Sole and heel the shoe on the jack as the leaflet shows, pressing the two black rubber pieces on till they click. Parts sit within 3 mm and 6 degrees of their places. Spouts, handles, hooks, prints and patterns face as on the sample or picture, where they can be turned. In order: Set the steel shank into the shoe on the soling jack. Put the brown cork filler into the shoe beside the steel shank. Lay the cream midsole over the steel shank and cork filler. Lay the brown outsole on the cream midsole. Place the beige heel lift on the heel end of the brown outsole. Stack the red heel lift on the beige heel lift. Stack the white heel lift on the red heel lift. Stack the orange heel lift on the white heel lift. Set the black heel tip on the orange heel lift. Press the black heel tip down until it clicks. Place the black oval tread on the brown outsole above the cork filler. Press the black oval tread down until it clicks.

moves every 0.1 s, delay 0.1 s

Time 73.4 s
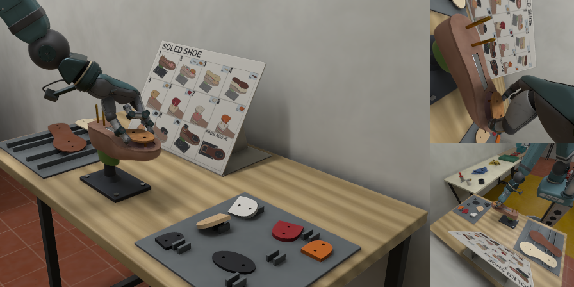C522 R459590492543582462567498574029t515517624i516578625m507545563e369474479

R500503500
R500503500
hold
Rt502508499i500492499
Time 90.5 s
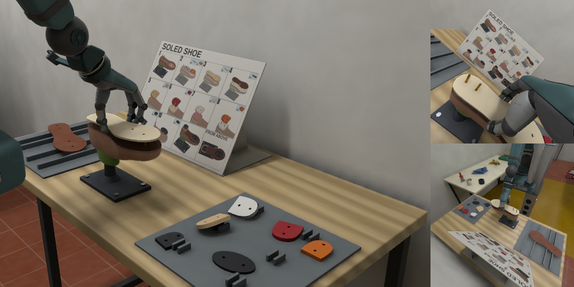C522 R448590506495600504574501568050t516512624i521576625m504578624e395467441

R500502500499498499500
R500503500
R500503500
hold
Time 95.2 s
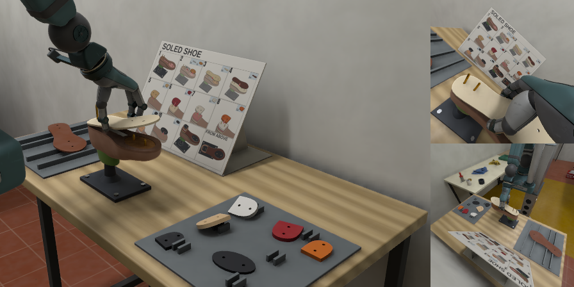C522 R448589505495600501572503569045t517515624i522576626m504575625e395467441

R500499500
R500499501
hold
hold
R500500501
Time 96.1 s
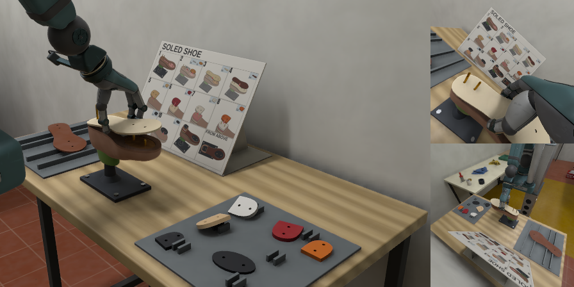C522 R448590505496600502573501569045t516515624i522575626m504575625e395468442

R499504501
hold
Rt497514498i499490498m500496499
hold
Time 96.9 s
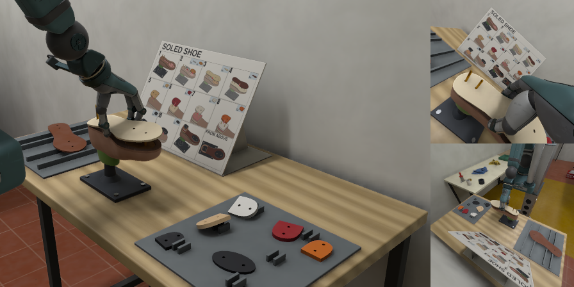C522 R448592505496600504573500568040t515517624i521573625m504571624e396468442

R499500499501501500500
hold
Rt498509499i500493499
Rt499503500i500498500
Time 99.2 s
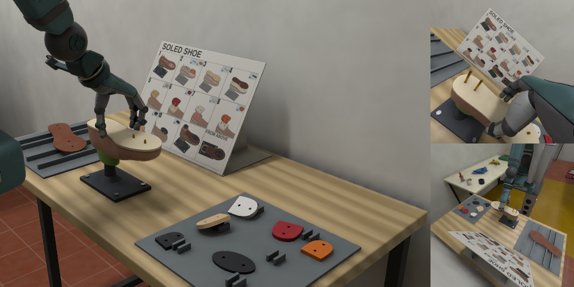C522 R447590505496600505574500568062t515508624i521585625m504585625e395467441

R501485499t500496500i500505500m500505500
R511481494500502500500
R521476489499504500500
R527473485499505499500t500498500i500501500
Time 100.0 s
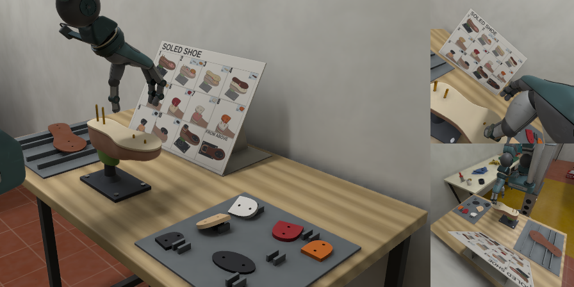C522 R458575499497600503579500562071t515504624i521590625m504590625e390464432

R501500500500500500500
hold
B496500500
B488500500
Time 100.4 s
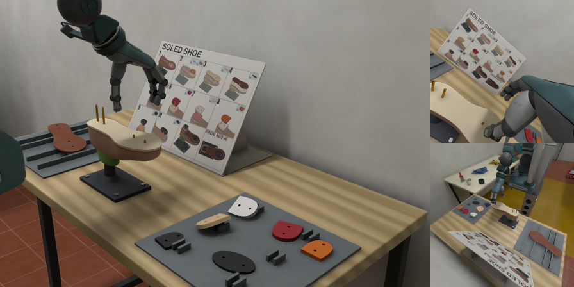C522 R459575499497600503579500562071t515504624i521590625m504590625e390464433

R499500500 B479500500
B471500500
B463500500
B455500500
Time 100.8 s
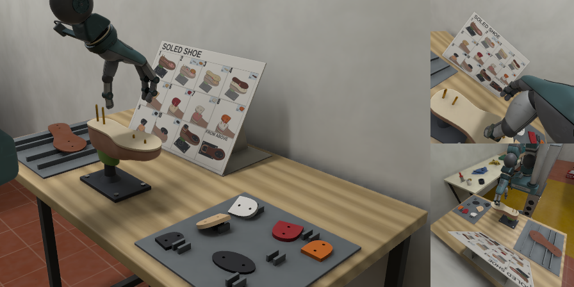C522 R451575507497600503579500562071t515504624i521590625m504590625e382464441

B448500500
B442500500
B437500499
B432500499
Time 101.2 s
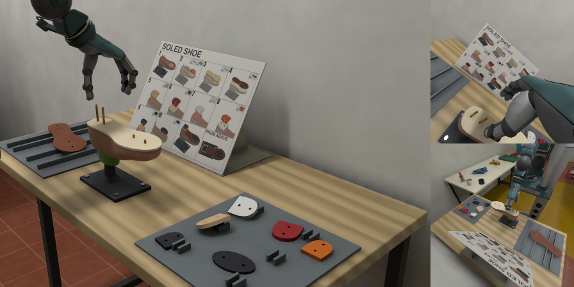C522 R436575524497600503579500562071t515504624i521590625m504590625e367464458

B429500500
B426500500
B425500500
B424500500
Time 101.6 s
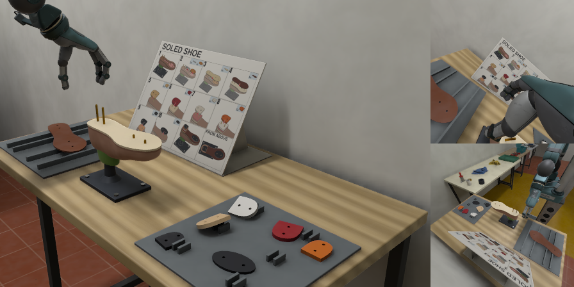C522 R416575546497600503579500562071t515504624i521590625m504590625e347464480

B425500500
B427500500
B430500500
B434500500
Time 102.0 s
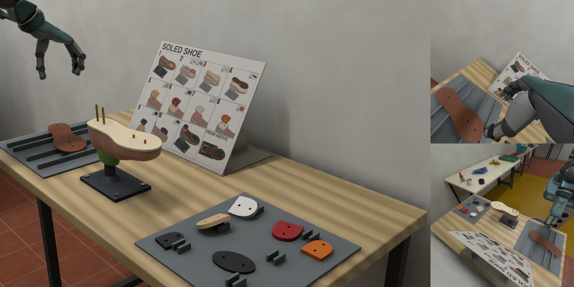C522 R395575568498600503579500562071t515504624i521590625m504590625e327464502

B439500499
B444500499
B450500500
B458500500
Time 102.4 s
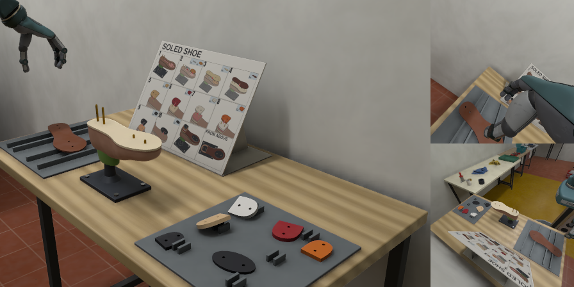C522 R380575586498600503579500562071t515504624i521590625m504590625e311464520

B466500500
B474500500
B482500500
B491500500
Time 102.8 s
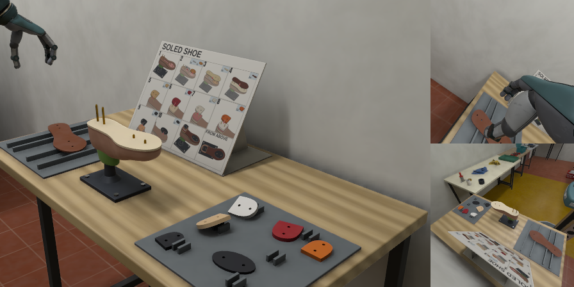C522 R372575594498600503579500562071t515504624i521590625m504590625e303464528

hold
hold
hold
hold
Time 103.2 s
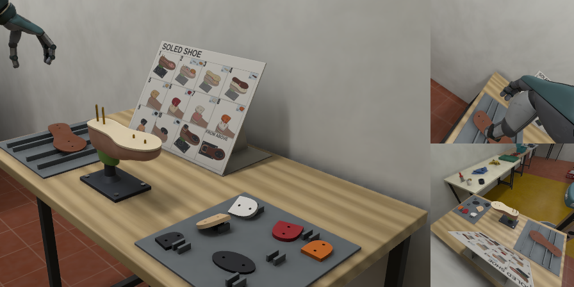C522 R372575594498600503579500562071t515504624i521590625m504590625e303464529

R504507497500501500500t500501500i500499500m500499500
R509515494500502500500t500502500
R516528489499503500500t500501500
R522537485499504499500
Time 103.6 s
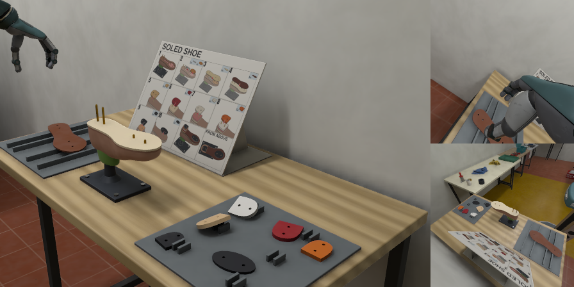C522 R375581592498600503580500560069t515505624i521589625m504589625e307466531

R526544481499506499500
R528547479500506499500
R528548477499506499500
R527547477499506499500
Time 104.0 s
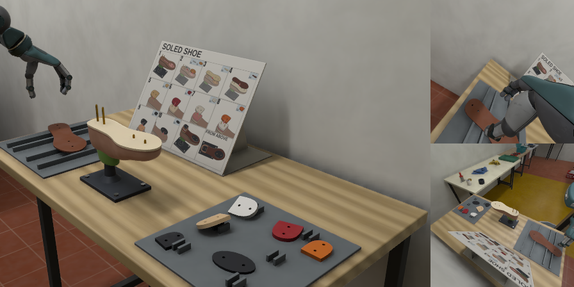C522 R386600585499600502585500553069t515505624i521589625m504589625e323474538

R523543479499505499500
R517537482500504499500
R511525489500503499500
R505515494
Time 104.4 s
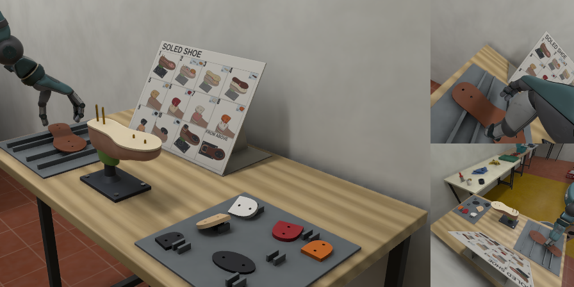C522 R393615578499600501588500547069t515505624i521589625m504589625e336483542

R502506497
hold
hold
hold
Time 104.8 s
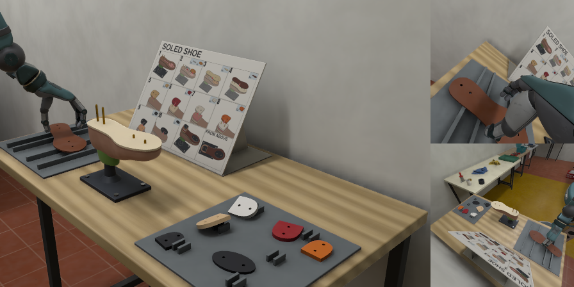C522 R394616577500600501588500547069t515505624i521589625m504589625e337484542

R500504500
R499509500
R499513500
R500514500
R500512500
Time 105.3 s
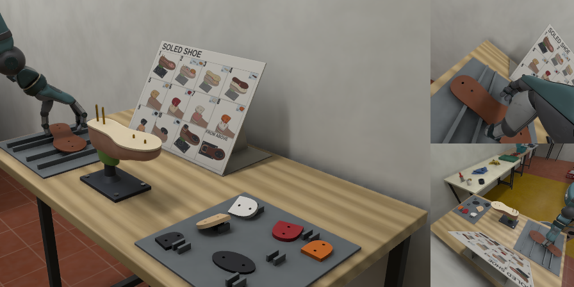C522 R393620577500600501588500547069t515505624i521589625m504589625e340487543

R500509500
hold
hold
R500500499
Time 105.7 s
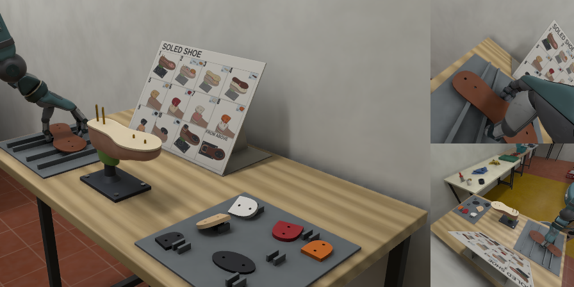C522 R394623577500600501588500547069t515505624i521589625m504589625e341489544

Rt500505500i500495500m500495500
hold
Rt500505500i500495500m500495500
Rt500505500i500495500m500495500
Ri500495500m500495500
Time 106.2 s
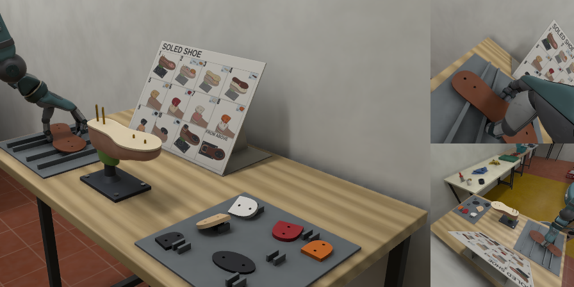C522 R394623577500600501588500547059t515510624i521584625m504584625e341489544

Rt500499500i500495500m499500500
Ri500495500m500501500
Ri500495500
Rt500503500i500499500m500499500
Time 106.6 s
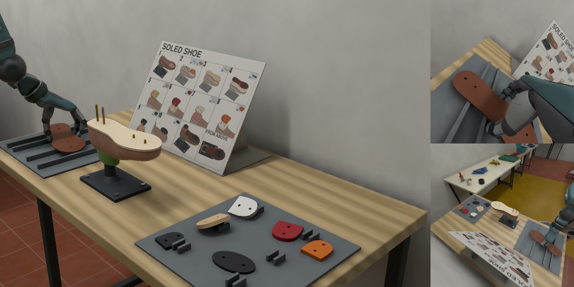C522 R394623577500600501588500547057t515509624i521578625m504583625e341489544

Rt500509500i500498500m500497500
Rt500515499i500495499m500495499
Rt501514499i500492499
Rt501514499i500490499m500494499
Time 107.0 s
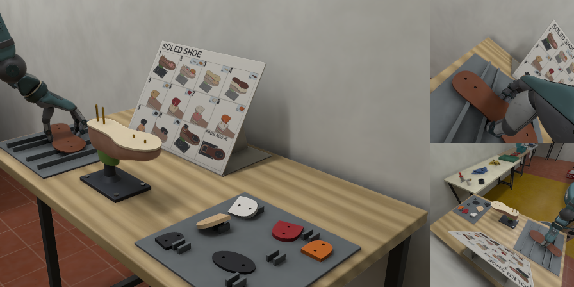C522 R394623577500600501588500547053t515512624i521577625m504582625e341489544

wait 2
R500497500
R500494500
R500490500
R499488500
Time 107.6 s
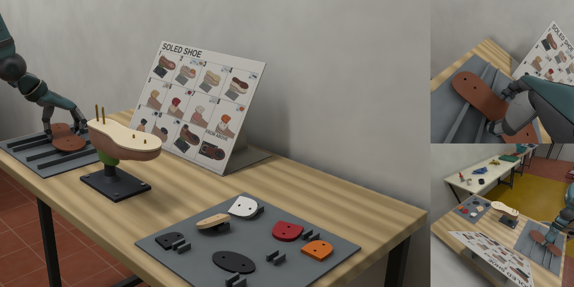C522 R394622577500600501588500547053t515511625i521577626m504581625e340488543

R499489500
R500490500
R500487500
R500480500
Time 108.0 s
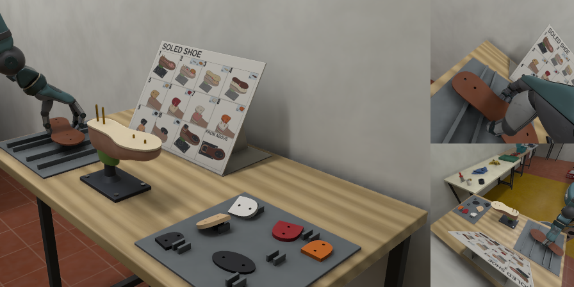C522 R394617577500600501588500547053t515511625i521577626m504581625e337484542

R500466500
R500454500
R500445500
R500442500
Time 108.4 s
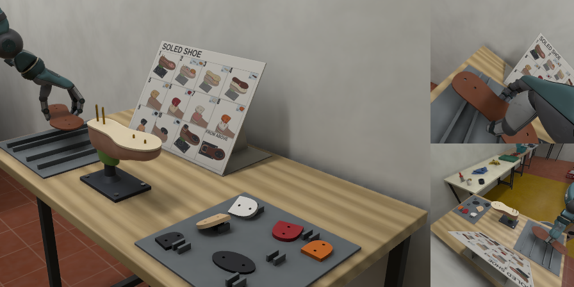C522 R394603577500600501588500547053t515511625i521577626m504581625e326475536

R500442500
R500447500
R500459500
R500473500
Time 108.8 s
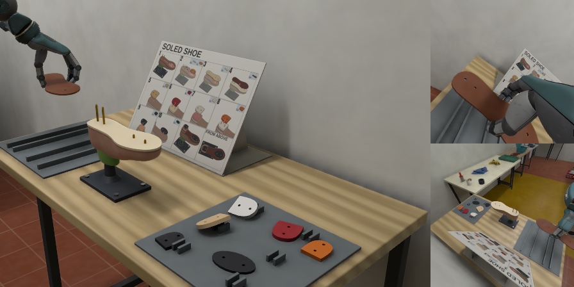C522 R393580577500600501588499547053t515511625i521577626m504581625e313467528

R500487500
hold
hold
hold
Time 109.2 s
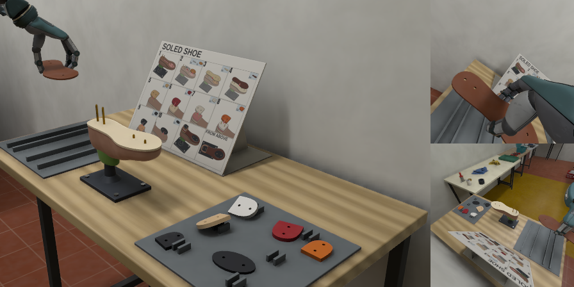C522 R393575577500600501588500547053t515511625i521577626m504581625e311466527

B502500500
B508500500
B516500500
B525500500
B534500501
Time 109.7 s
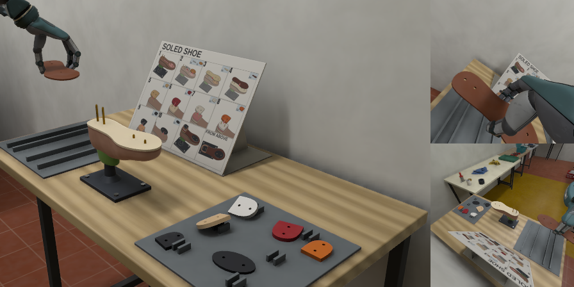C522 R396575574500600501588500547053t515511625i521577626m504581625e315466523

B542500501
B550500501
B556500501
B562500502
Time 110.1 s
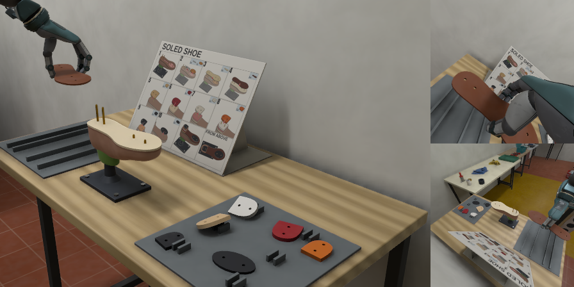C522 R408575561500600501588500547053t515511625i521577626m504581625e328466509

B566500502
B570500502
B573500501
B575500501
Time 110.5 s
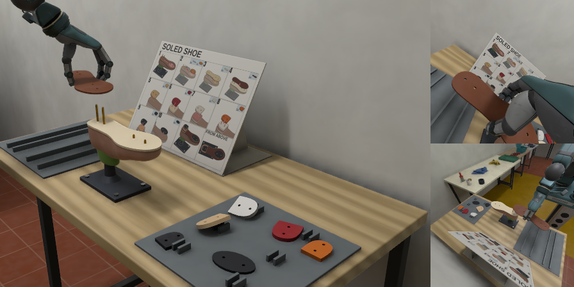C522 R426575542500600501588500548053t515511625i521577626m504581625e347466488

B575500501
B575500502
B573500502
Rt502515498 B570500502
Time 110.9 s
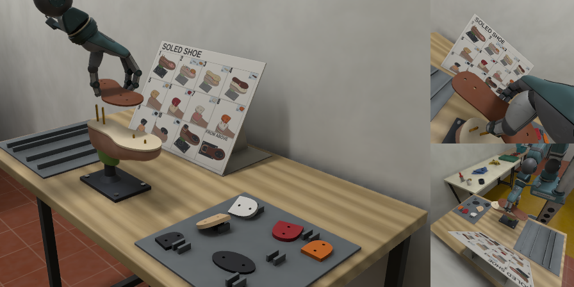C522 R447575519500600501588500548053t515511625i521577626m504581625e367466466

B567500501
B562500501
B556500501
B549500501
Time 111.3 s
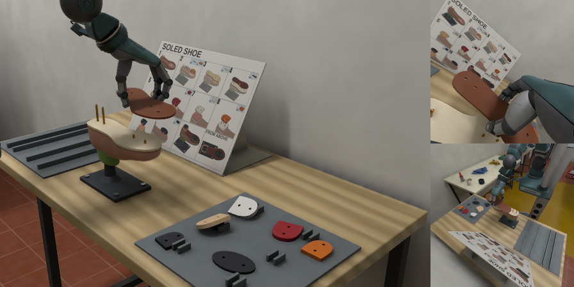C522 R465575500500600501588500548053t517512624i521577626m504581625e385466447

B542500501
B535500501
B526500501
B517500500
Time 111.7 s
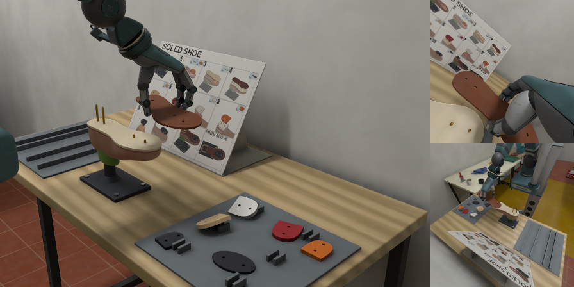C522 R476575488500600501587500549053t517512624i521577626m504581625e395466436

B508500500
Rt500514499
hold
hold
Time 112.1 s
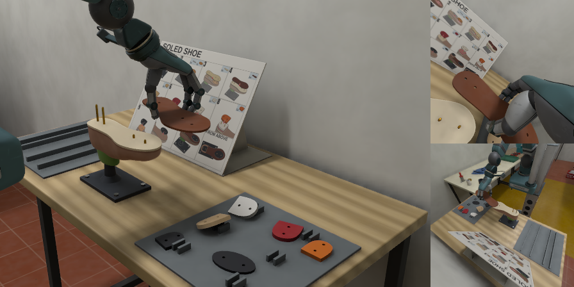C522 R478575486500600501587500549053t517511624i521577626m504581625e396466435

hold
R493501505500498500500
R484502513500496500500
R471503522500493500500
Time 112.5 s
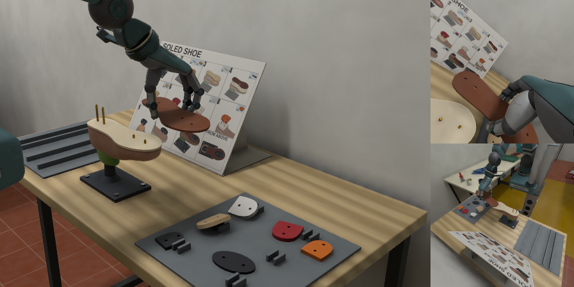C522 R476576487500600501586500550053t516511624i521577626m504581625e395466435

R461504528501490500500
R453505531501489500500
R451505530501488501500
R457506525500490501500
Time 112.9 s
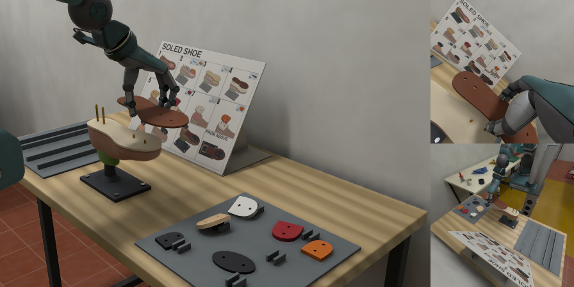C522 R461577498500600502579499562053t516511624i521577626m504581625e390464436

R465507519500492501500
R478507512501495501500
R488506506
hold
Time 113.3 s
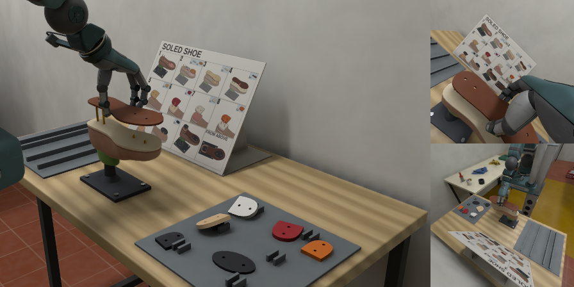C522 R449580504499600502572500569053t516511624i521577626m504581625e388464437

hold
hold
R500500500t499514499
hold
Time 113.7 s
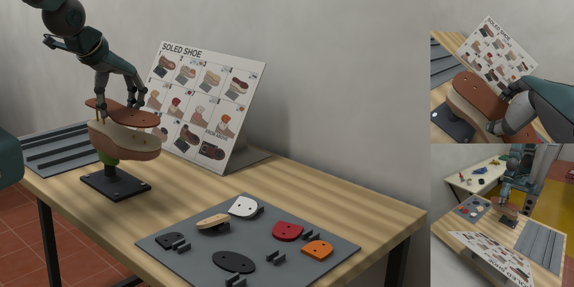C522 R448581504499600502572500569053t516511624i521577626m504581625e388464437

hold
hold
R500501500
R500502500500499500500
R500503500
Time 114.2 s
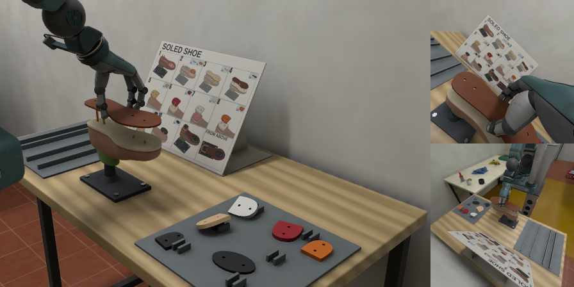C522 R448581505499600502572500569053t515511625i521577626m504581625e389464438

R500503500
R500503500500500500500
R500503500
R500503500
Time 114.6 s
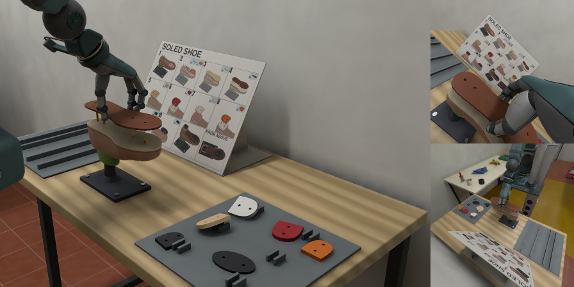C522 R448582505499600502572500569053t515511625i521577626m504581625e389465439

R500503500
hold
Rt502514499
hold
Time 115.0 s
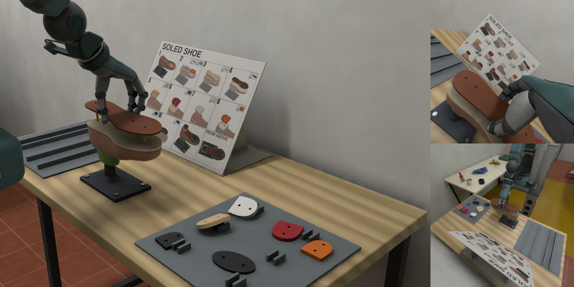C522 R448583505499600502572500569053t515511625i521577626m504581625e390465439

hold
R500500501
hold
hold
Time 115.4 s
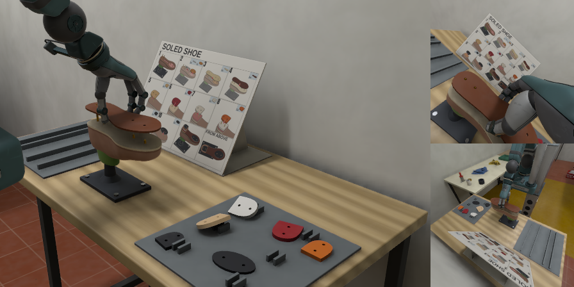C522 R448583505499600502572500569053t516511625i521577626m504581625e390465439

R499499500
hold
R499500499
R500500499
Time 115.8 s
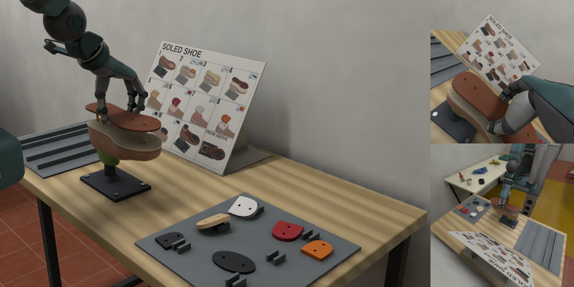C522 R448583505499600502572500569053t516511625i521577626m504581625e390465439

R501500499
hold
R501500501
hold
R500500501
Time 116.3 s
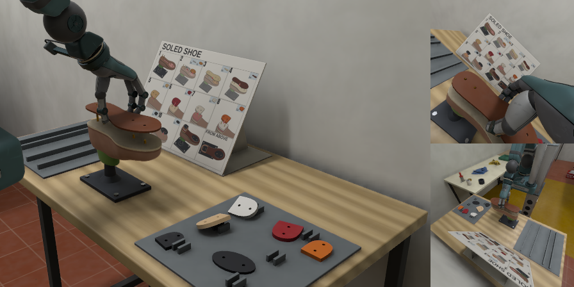C522 R449583505499600502572500569053t516511625i521577626m504581625e390465439

hold
hold
R500500499
hold
Rt500515498i499491498m501496500
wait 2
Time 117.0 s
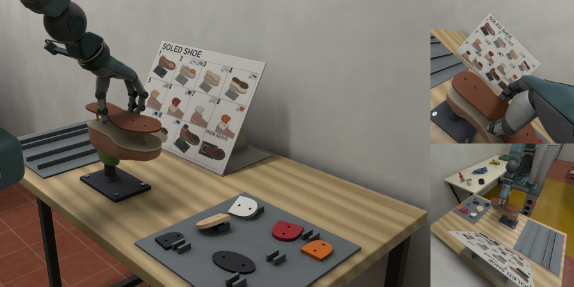C522 R449583505499600502572500569053t515512624i521577625m505582626e390465439

R499503500500501500500
R499507499501501501500
R500509499
R500509499
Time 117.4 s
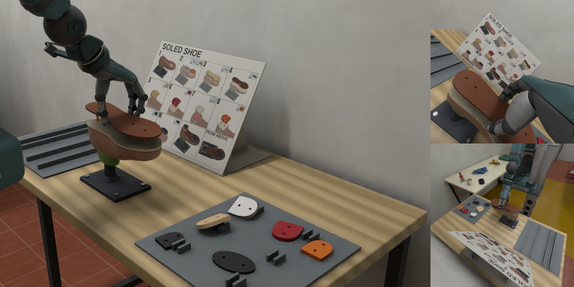C522 R448586505498600502573500569053t515512624i521577625m505582626e391466441

R500509500500500500500
R500508500
R500505500
hold
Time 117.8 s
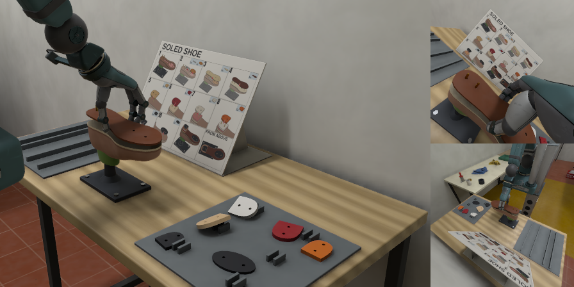C522 R448589505498600502573500569053t515512624i521577625m505582626e393467442

hold
hold
R500501499t502514499
R500503499500501501500
R500504500
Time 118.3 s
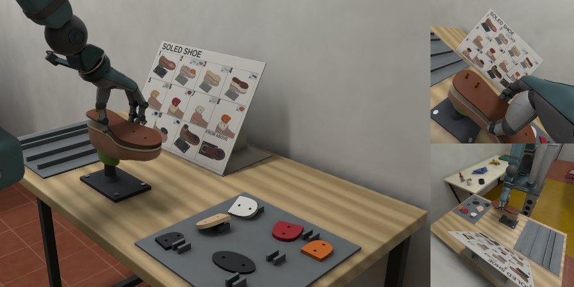C522 R448589505498600502573500568053t516512624i521577625m505582626e393467443

R500503500
hold
hold
hold
R500502500
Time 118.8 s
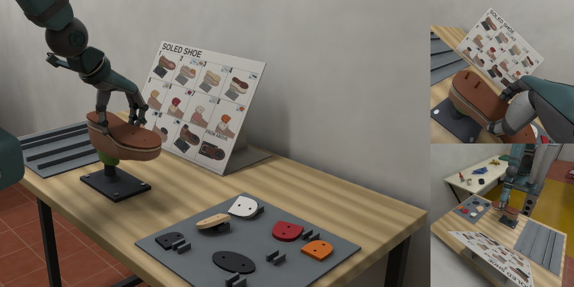C522 R448590505497600502573500568053t516512624i521577625m505582626e394467443

R500503500
R500504500
R500503499t501511499i500493499m499496499
Rt500504500i500498500m500499500
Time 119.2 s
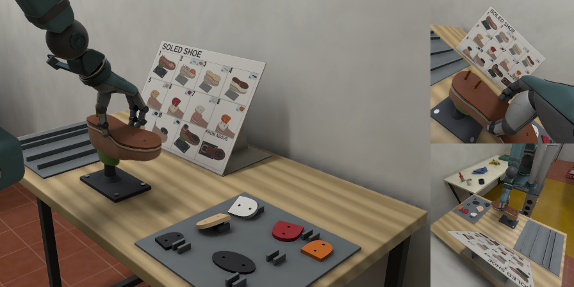C522 R448592505497600502573500568053t516511624i521577625m505582626e395468444

Rt500499500i500501500m500501500
R500500500t500497500i500503500m501503500
Rt500495500i500505500m500505500
Rt500494500i500509500m500506500
Rt500497500i500507500m499503500
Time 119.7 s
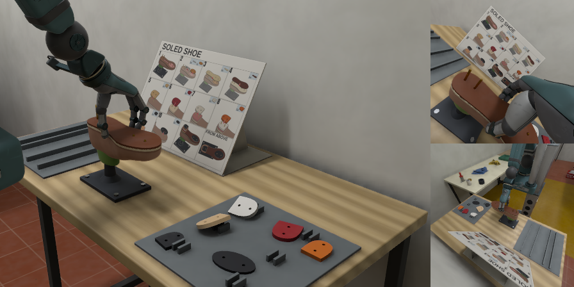C522 R448592505497600502573500568061t515507625i521582625m505586626e395468444

Ri500504500
Rt500501500
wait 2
R500499500
hold
R500496500
